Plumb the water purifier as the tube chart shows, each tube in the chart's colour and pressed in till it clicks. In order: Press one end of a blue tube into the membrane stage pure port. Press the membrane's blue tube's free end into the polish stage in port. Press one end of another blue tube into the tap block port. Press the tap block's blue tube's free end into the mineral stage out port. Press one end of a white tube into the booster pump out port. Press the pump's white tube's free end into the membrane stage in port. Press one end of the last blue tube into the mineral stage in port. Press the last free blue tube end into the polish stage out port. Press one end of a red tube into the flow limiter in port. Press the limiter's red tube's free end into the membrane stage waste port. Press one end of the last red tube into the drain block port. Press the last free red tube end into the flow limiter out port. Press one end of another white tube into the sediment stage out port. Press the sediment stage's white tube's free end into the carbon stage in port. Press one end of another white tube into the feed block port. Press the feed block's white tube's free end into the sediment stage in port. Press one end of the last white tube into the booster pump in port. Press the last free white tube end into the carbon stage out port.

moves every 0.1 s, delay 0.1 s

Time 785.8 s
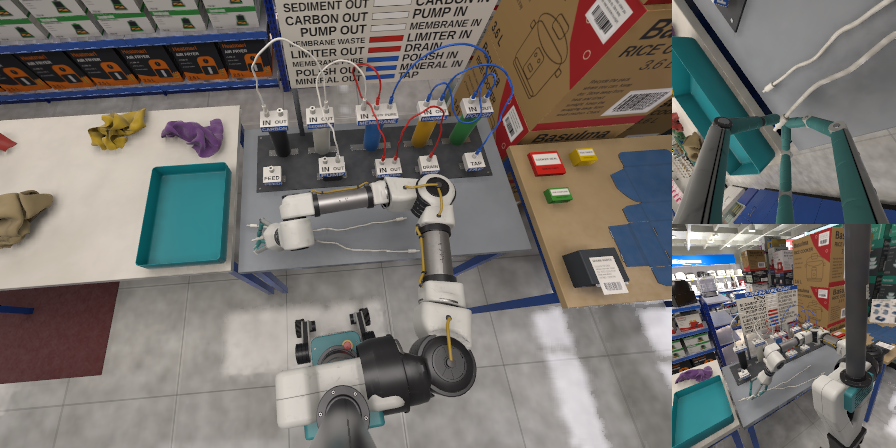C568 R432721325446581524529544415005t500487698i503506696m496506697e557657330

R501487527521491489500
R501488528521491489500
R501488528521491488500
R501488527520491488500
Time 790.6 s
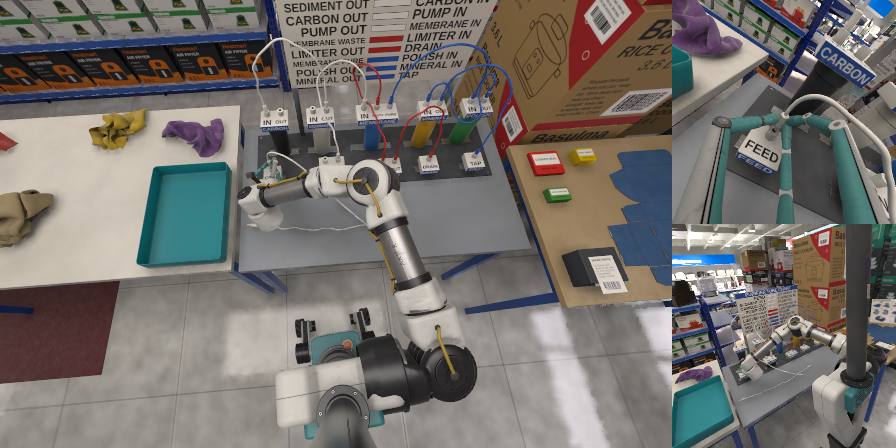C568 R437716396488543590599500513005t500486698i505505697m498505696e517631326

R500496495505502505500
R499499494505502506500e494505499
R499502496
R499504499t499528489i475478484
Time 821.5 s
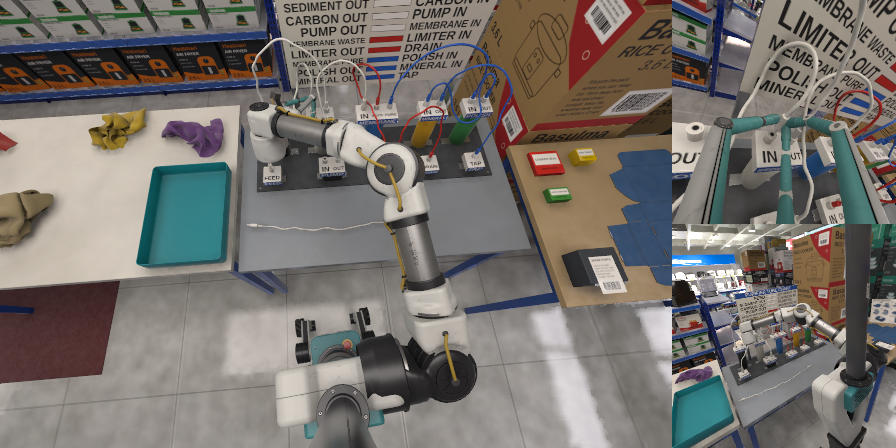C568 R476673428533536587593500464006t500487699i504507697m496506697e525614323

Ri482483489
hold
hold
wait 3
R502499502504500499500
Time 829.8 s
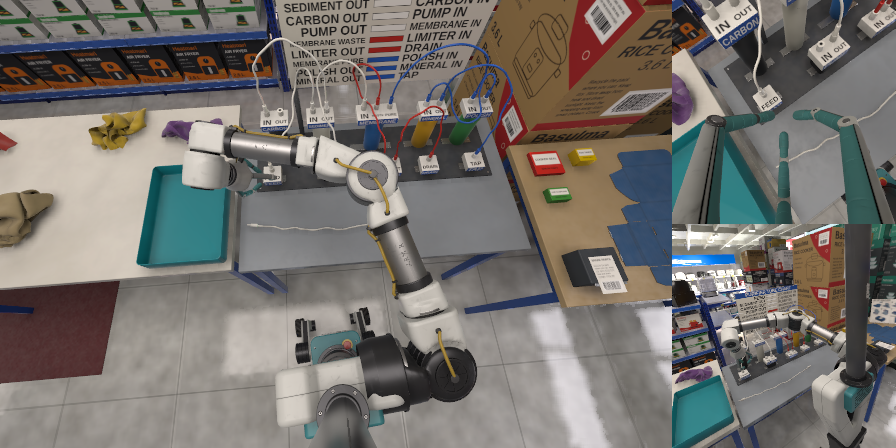C568 R437690363517588543547531417032t500477699i520511699m480511699e513621321

R460527467486517512500
R460528467486517511500
R461529469486517511500
R464534471486517510500
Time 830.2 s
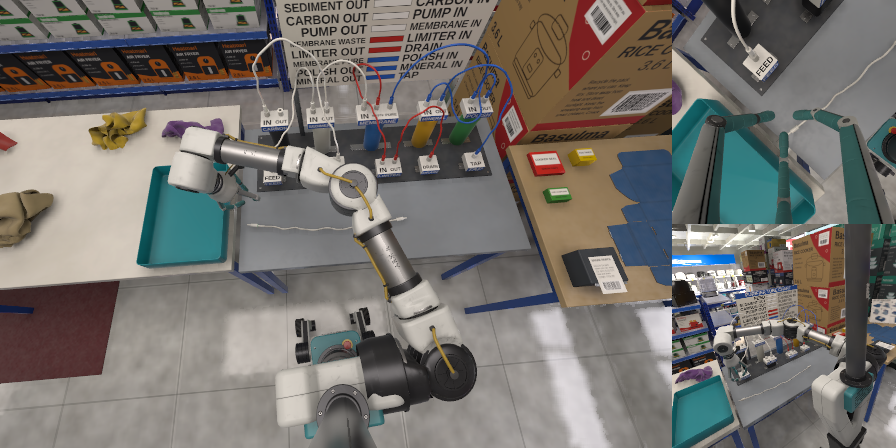C568 R423699351511596526525523406032t500477699i520511699m480511699e504630320

R473543478485517509500
R482552486486517508500
R491552493488514507500
R497544498491511505500
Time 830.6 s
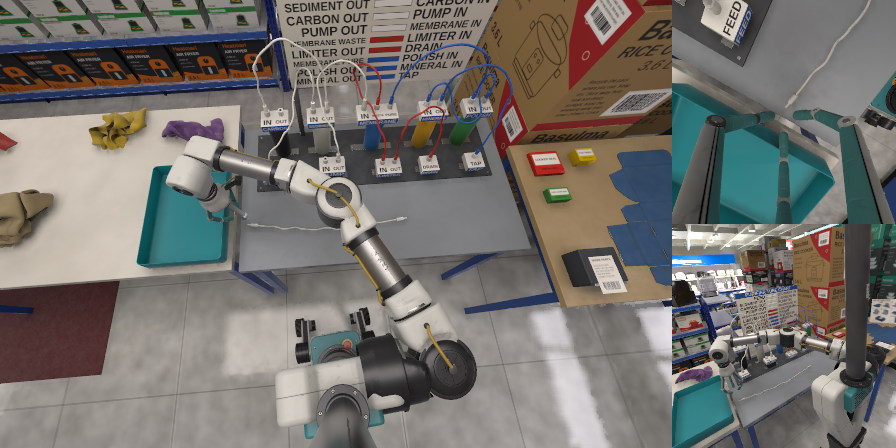C568 R413713342504600508504508400032t500477699i520511699m480511699e498641318

R500527499
R500514499497503501500
hold
hold
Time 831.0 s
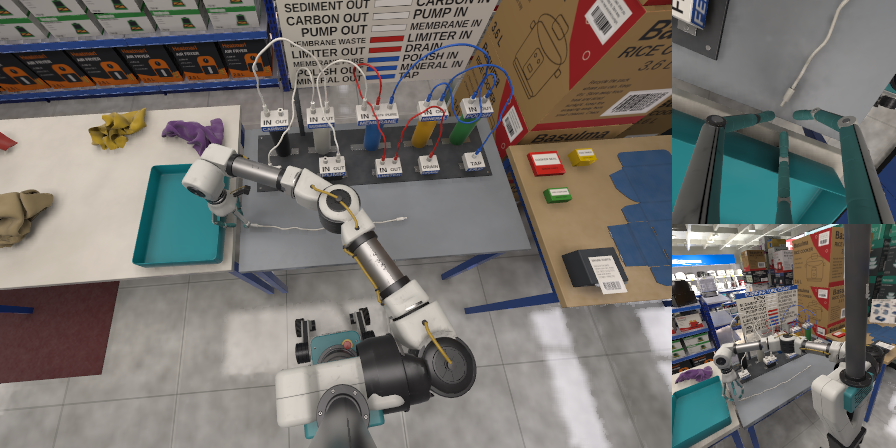C568 R412725341500600500494500400032t500477699i520511699m481511699e498650318

R500499499
hold
Rm499501500
hold
R501499499
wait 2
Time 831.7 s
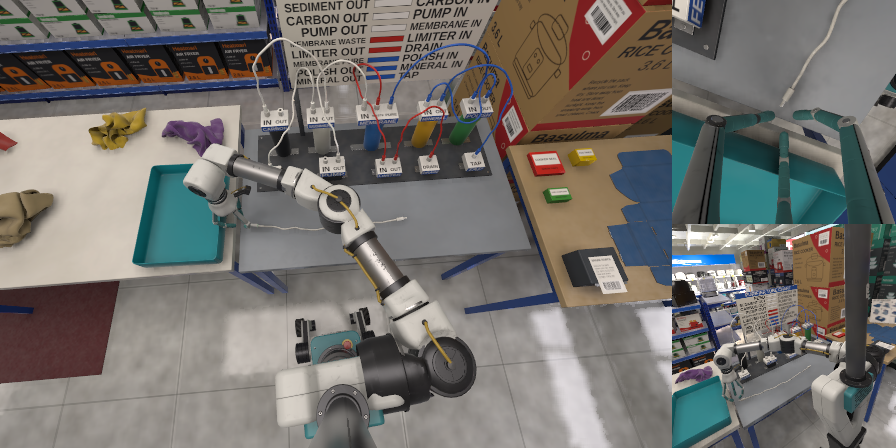C568 R412725341500600499494499400032t500477699i520511699m480511699e498650319

hold
R514511500501501500500
R526524501501502500500
R529534502501502500500
R521534501
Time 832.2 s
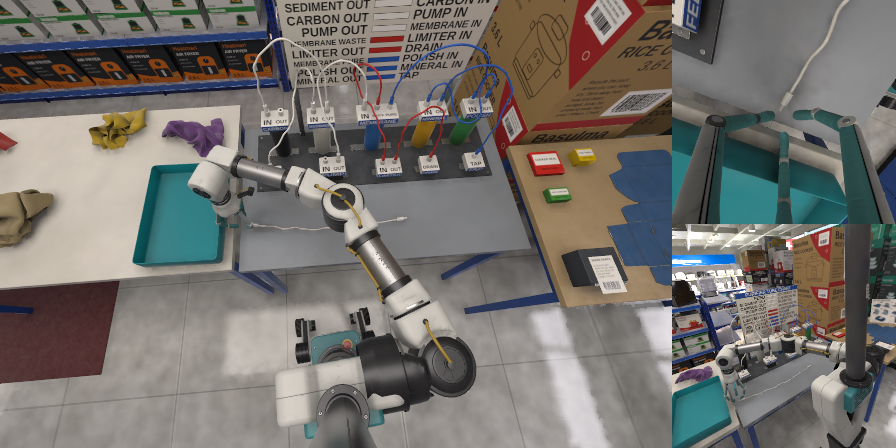C568 R416728342500600500494500400032t500477699i520511699m480512699e503651321

R510524499500501500500
hold
hold
hold
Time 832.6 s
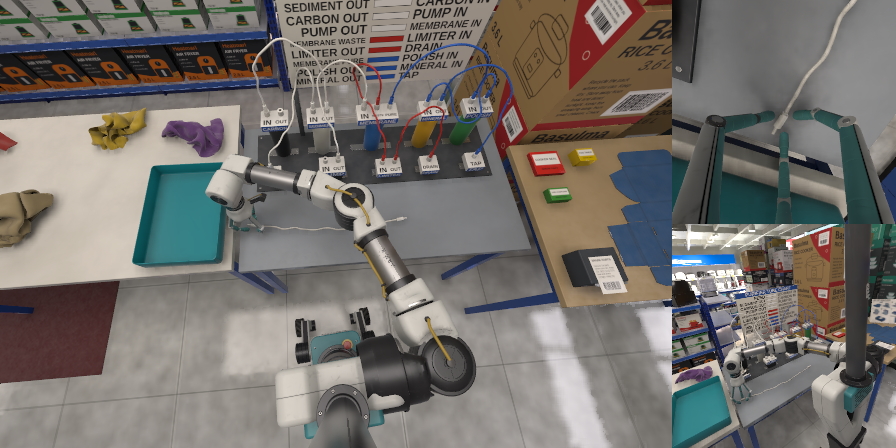C568 R420737342500600500492500400032t500477699i520511699m480512699e508656323

Rm501500500
hold
Rt500504500i496498500m504498500
hold
Rt500504500m504498500
Rt500504500i496498500m504498500
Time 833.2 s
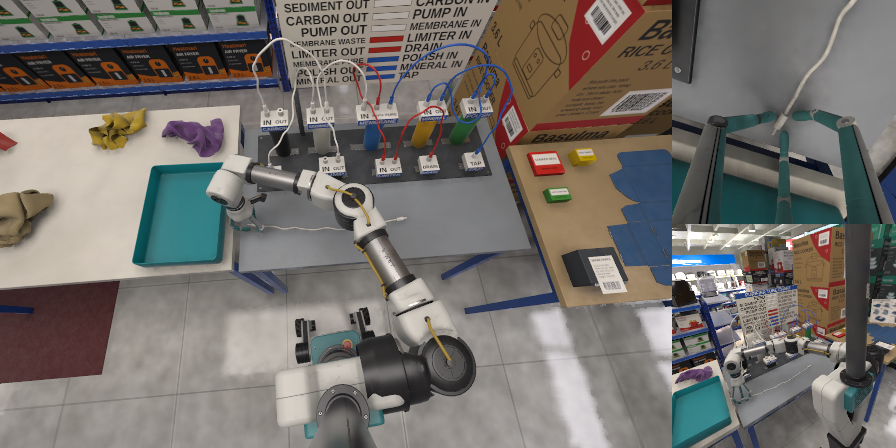C568 R421738342500600500492500400027t500481699i517510699m483510699e508656323

Rt500504500m503498500
Rt500504500i497498500m503498500
Rt500504500i497498500m503498500
Rt500499500i496498500m504497500
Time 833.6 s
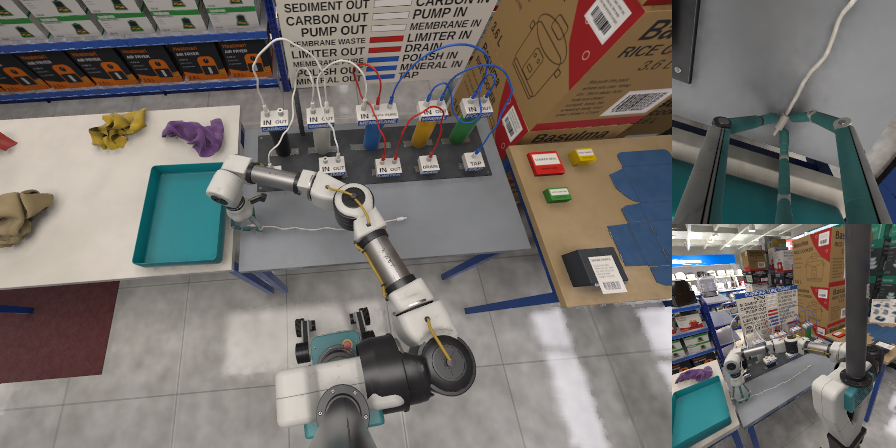C568 R421737342500600500492500400019t500485700i514508699m486509699e508656323

Rt500504498i495497498m504497498
Rt500511496i487492495m513492495
Rt500520493i481488491m519488491
Rt500519493i481487491m520487491
R501500499501500504500t500520493i484487492
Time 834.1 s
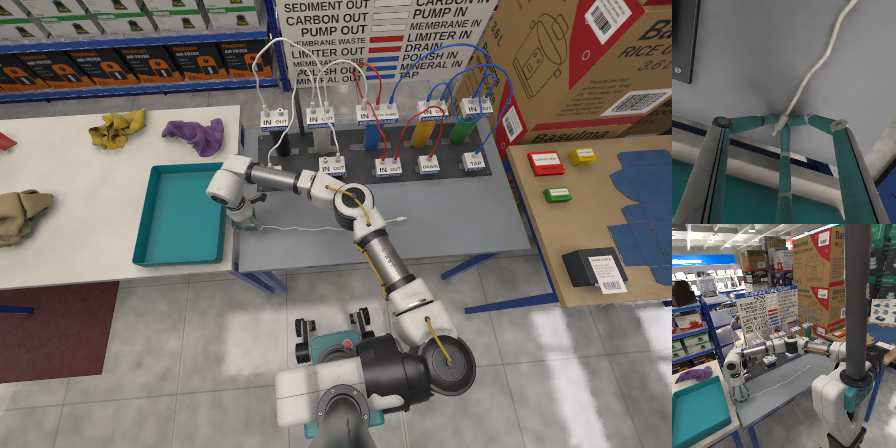C568 R421738342500600500492500400008t500486699i505507697m495507697e508656323

R503501499501500511500
R505501499501500518500
R506501499501500523500
R507502499501500524500
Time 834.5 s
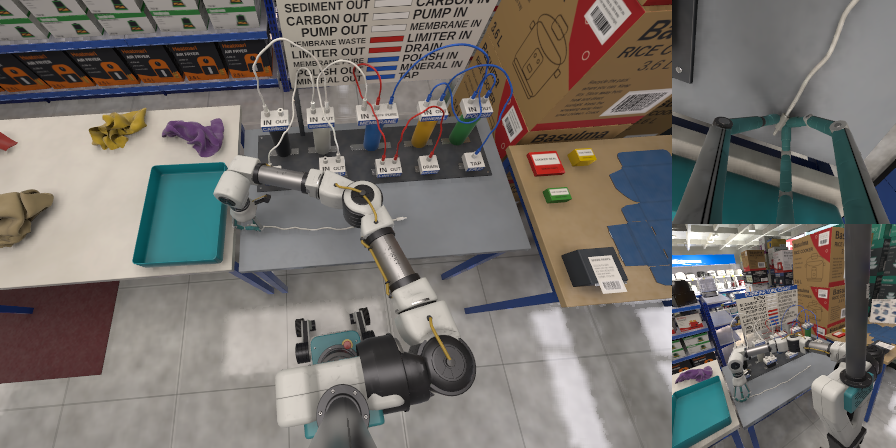C568 R421738342490600501492501400006t500487698i504507696m496507696e516658326

R506502499502500525500
R506503498502500525500
R506504498502500525500e558526501
R505504498501500524500e555530496
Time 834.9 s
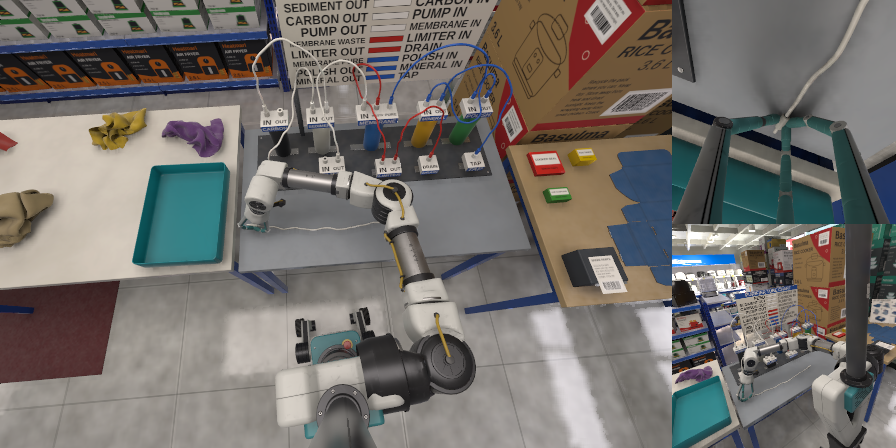C568 R421738342463593504492501400006t500487698i504507696m495507697e535664330

R505504498501500524500
R504504498501500520500
R502503499501500513500
Ri487486493
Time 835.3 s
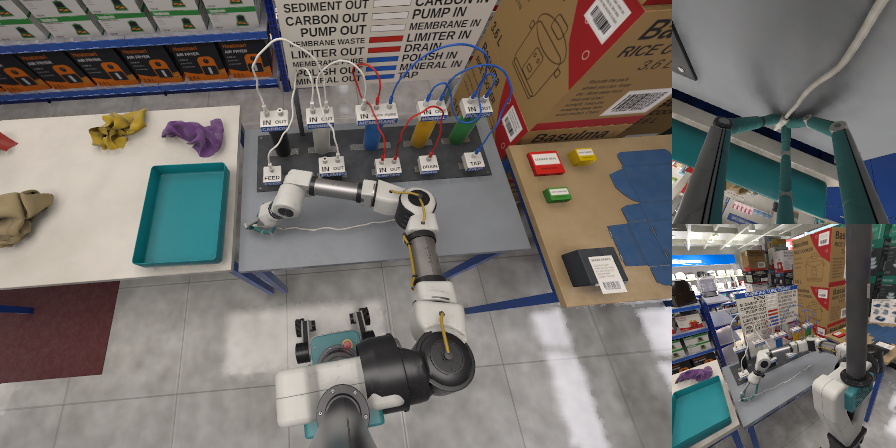C568 R421738342440580505492500400006t500487698i503507696m495507697e552674328

hold
hold
hold
R499486498505498498500t500527489i478480487m525482486
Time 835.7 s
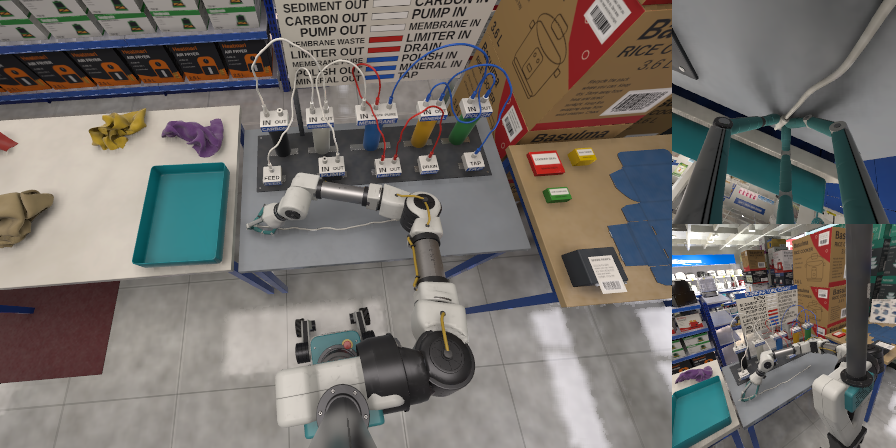C568 R420738342436577506492501400006t500487698i503507696m495507697e555676327

R499472498510496495500t500529487i476479485m527481484
R503461500515494493500m527480484
R508460503518492491500i475479485
R516467508519492490500
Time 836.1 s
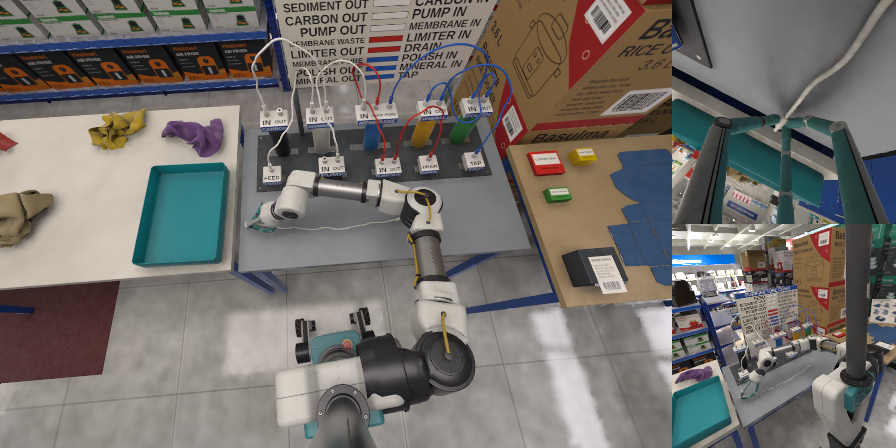C568 R421731342439578510495510401005t500488698i503507696m496507697e554670329

R521475512520491489500
R525480514520491488500
R526483515520491487500e509467502
R527483515519491487500e509467501
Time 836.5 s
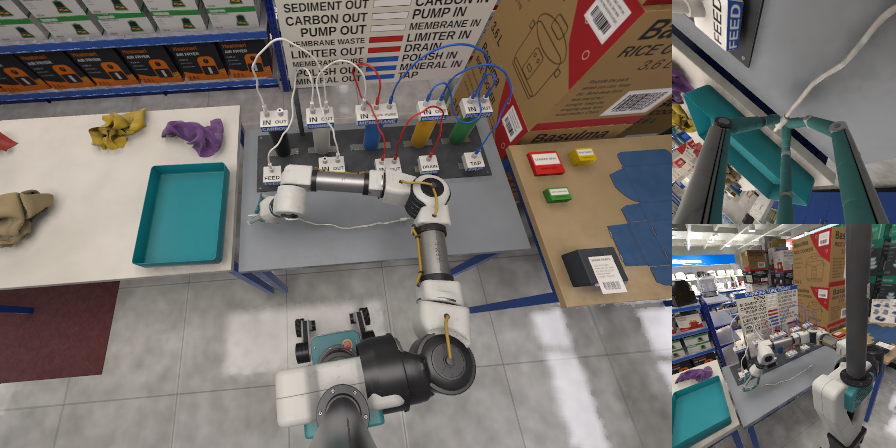C568 R428722347446581523508531405005t500488698i503507696m496507697e555658331

R527484515519491487500t500528488i475478484m527480484
R527484515518491486500
R527485515518491486500
R527484515518492485500
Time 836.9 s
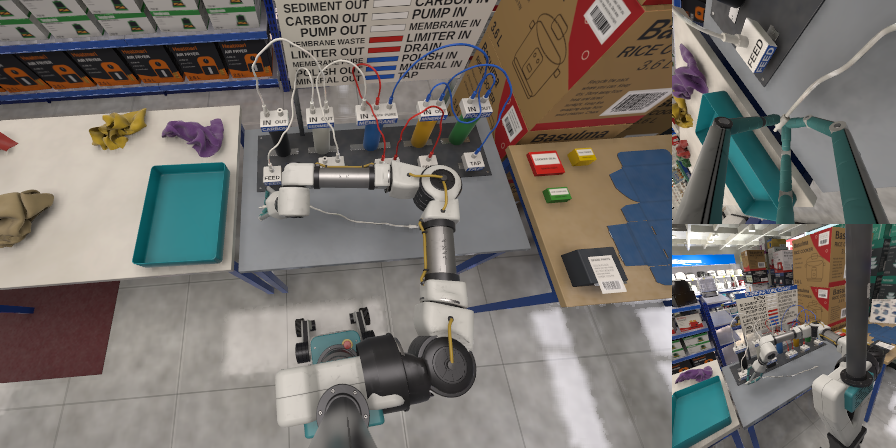C568 R437717353455582535523549416005t500488698i503507696m496507697e558648331

R527485514518492485500
R526484515517492484500
R526485515517491484500
R526484516516491483500e504473496
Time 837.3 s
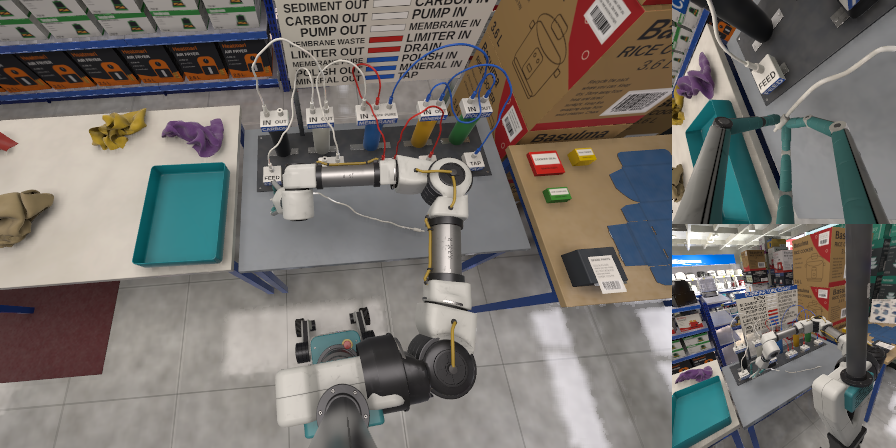C568 R447712359465580548540559430005t500488698i503507696m496507697e560639330

R527485515516492483500e505474496
R527484516516492483500i476477484e504475495
R526485515516492482500e504477495
R526485515515493482500e503479495
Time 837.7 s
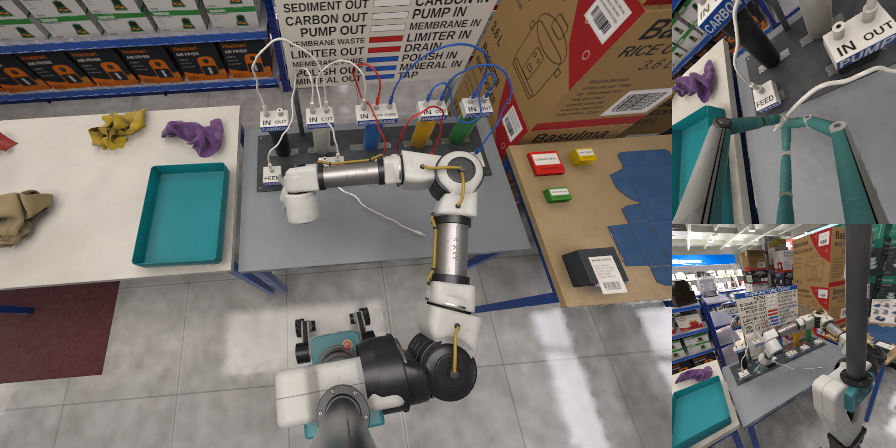C568 R457707365474576560558561446005t500488698i503507696m496507697e562630329

R526485515515493481500e502480495
R526486515514493481500e501479494
R527485516514493481500
R527485515514494481500
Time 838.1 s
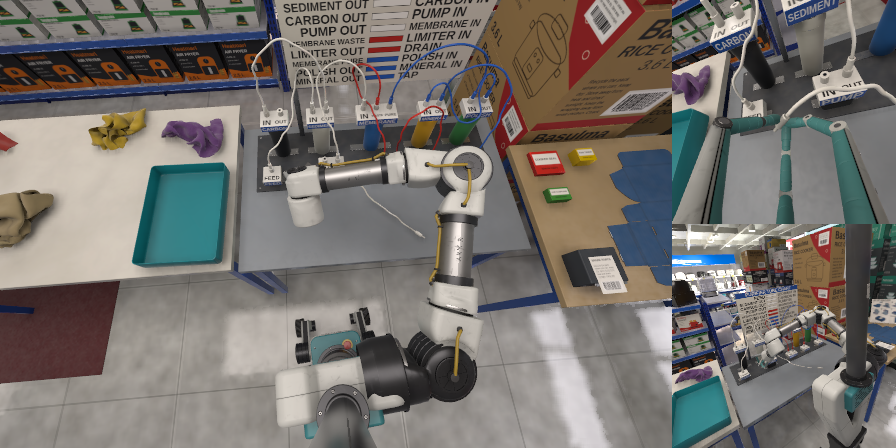C568 R467702371484569570574556462005t500488698i503507696m496507697e563623327

R527486515514494480500
R526486516514495480500
R526486517513495479500i476476484
R524489518513496479500
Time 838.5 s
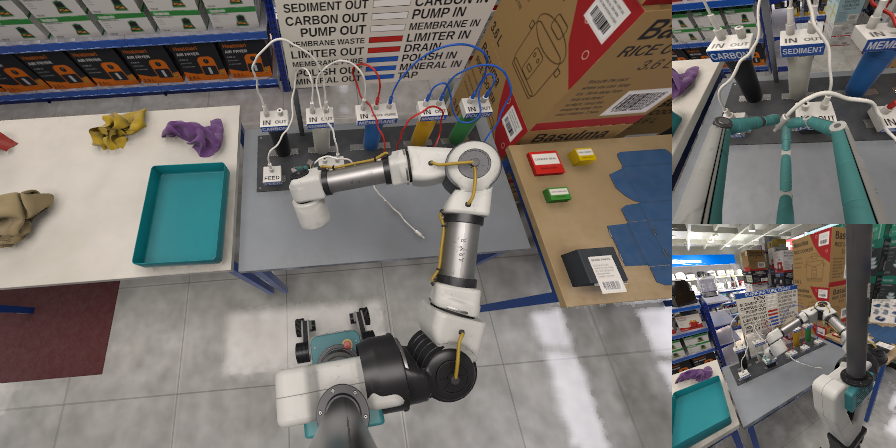C568 R476697378493560580587542476005t500488698i503507696m496507697e563617325

R521493522512496479500e490488497
R516501527512496479500
R511506532512496479500
R507512534511497479500
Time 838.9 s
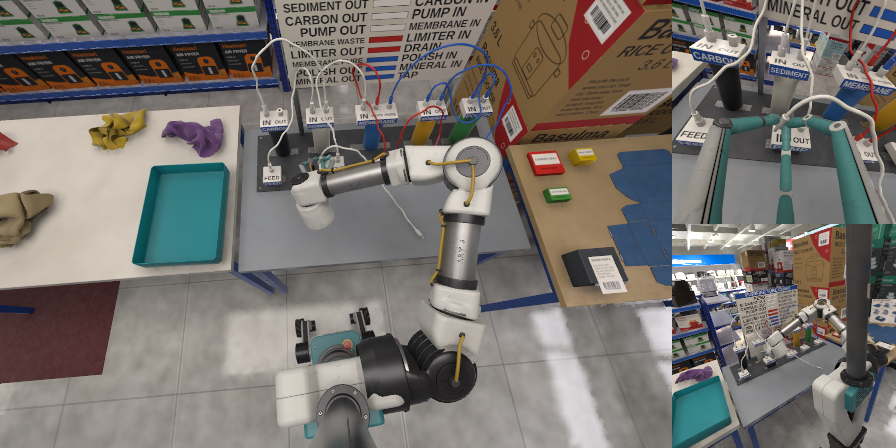C568 R485694386501549587596523485005t500488698i503507696m496507697e560612324

R503516534510498480500
R501519525507499486500
R500519514504499492500
R500513504
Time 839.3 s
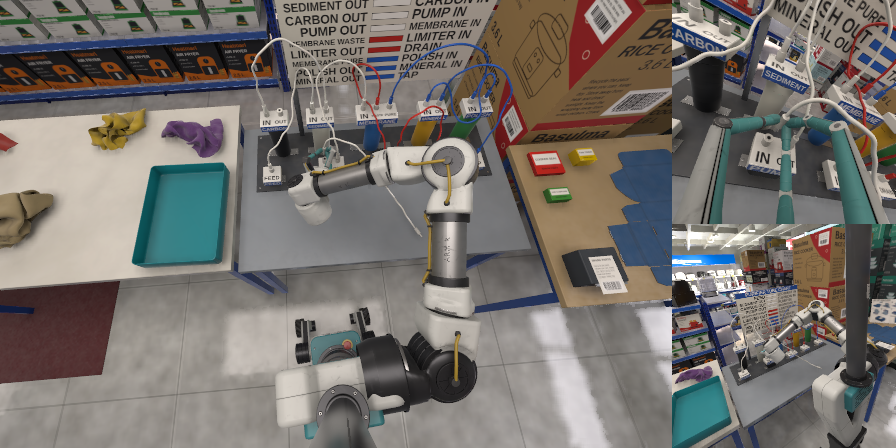C568 R487698397508538592599503490005t500488698i503507696m496507697e552615326

hold
hold
hold
hold
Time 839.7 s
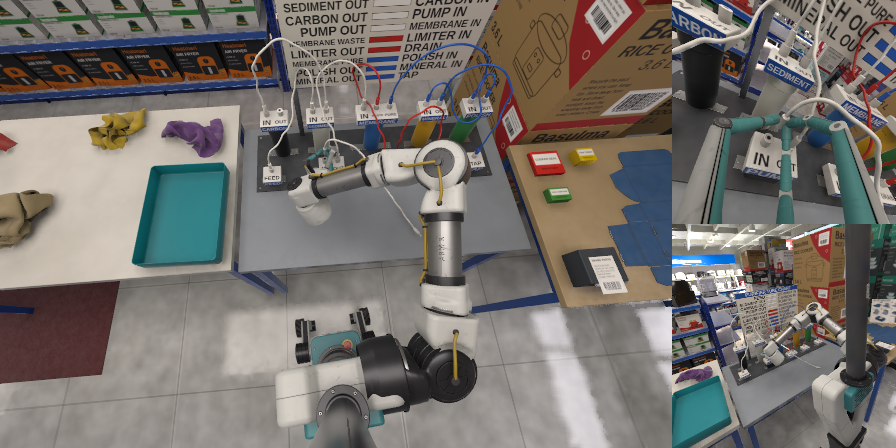C568 R488702398509536593600500490005t500488698i503507696m496507697e550617327

hold
hold
hold
R499499498
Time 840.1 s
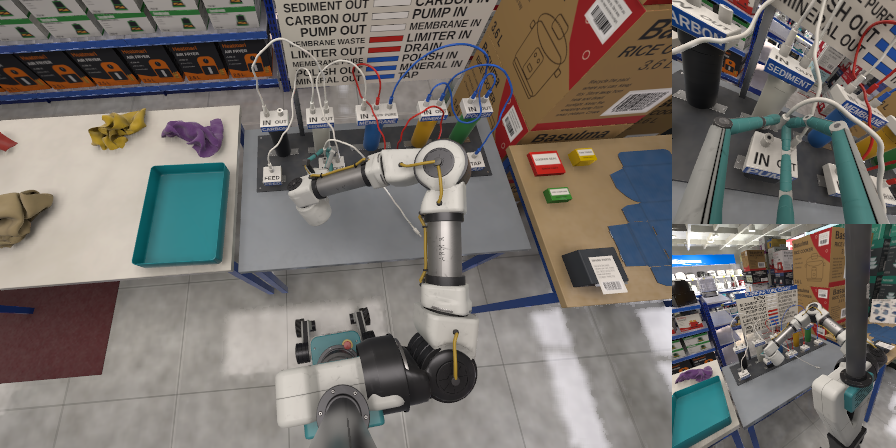C568 R488702398509537593600500490005t500488698i503507696m496507697e550617327

hold
hold
R498503498499499498500
R497508498498499497500
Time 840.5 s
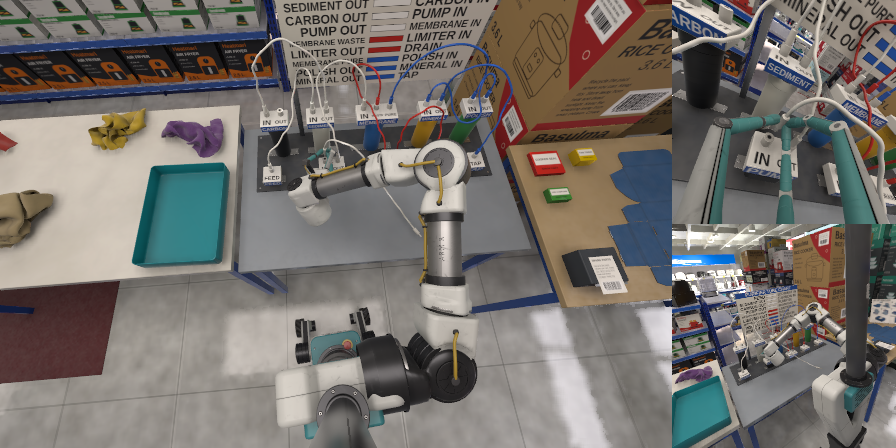C568 R488702398509537593600500490005t500488698i503507696m496507697e550618327

R498511498
R498512498e494505502
R499510500e496506502
R499507502t500528489i476475484
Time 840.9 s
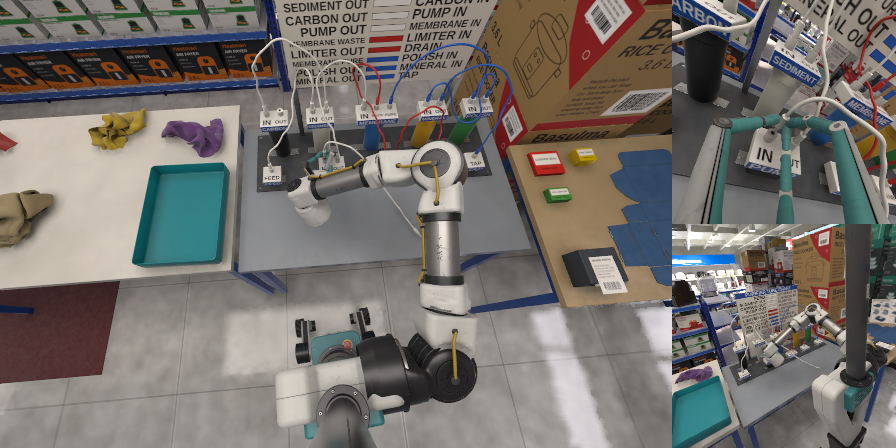C568 R487705398509538592600498491005t500488698i503507696m496507697e549619327

R500505501
R500504500
R500503498
hold
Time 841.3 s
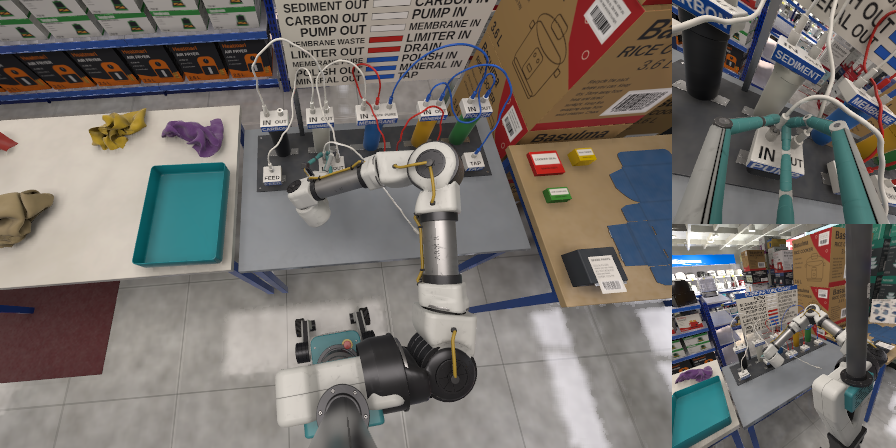C568 R487708399509538592600498491005t500487698i504506696m496506696e548621328

hold
hold
Rt500533485i471473479m531478480
R500501499t500536483i467471476m535476476
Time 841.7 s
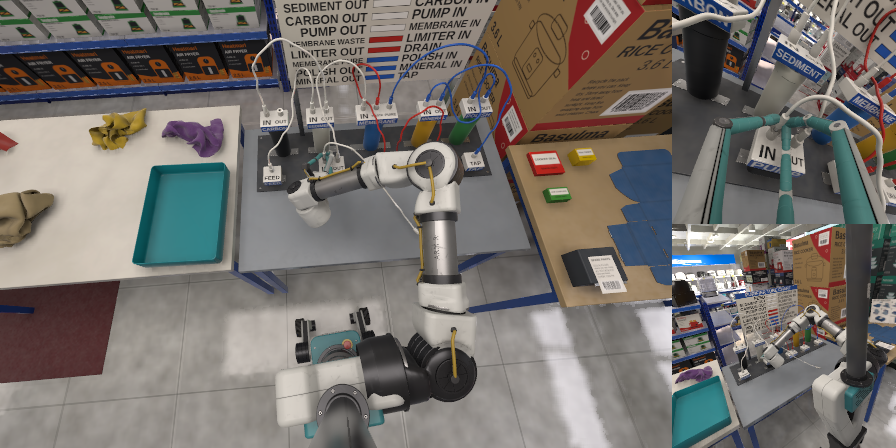C568 R487708399509538592600498491005t500487698i504506696m497506696e548621328

R500505499t500537482i466471475
R501509498m536475475
R501513498
R501515499
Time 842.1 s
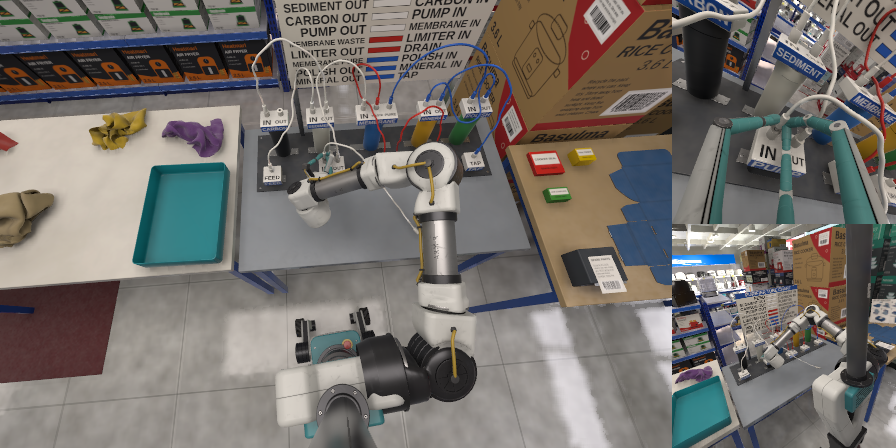C568 R487709399509538592600498491005t500488698i504506696m497506696e547622329

R501516499
R501517499499500499500
R501515499
Ri461475475m533475477
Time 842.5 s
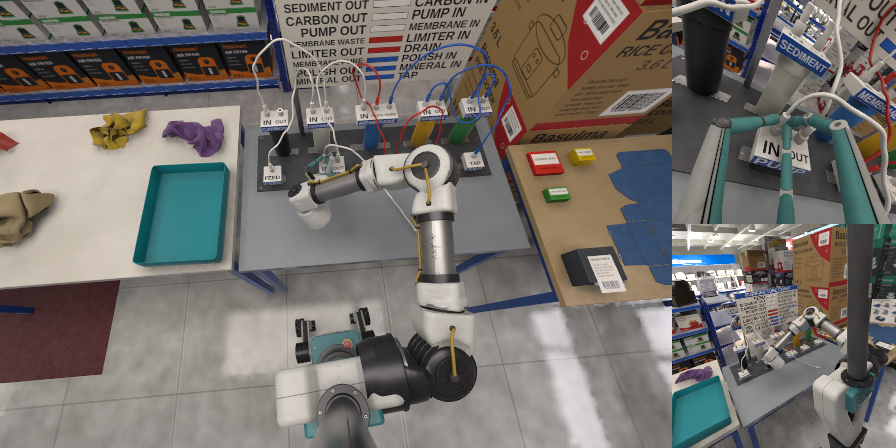C568 R487712400509537593600498491005t500488697i506506696m500506695e547624330

hold
hold
Rm531475477
hold
